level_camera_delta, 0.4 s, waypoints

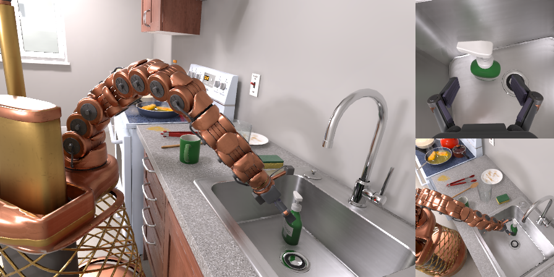R 296 486 750, 68 72 13, 19 0 -98, 96. Camera 1339, 3 33 95, 100 -9 0

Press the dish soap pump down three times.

R490424497501499501450
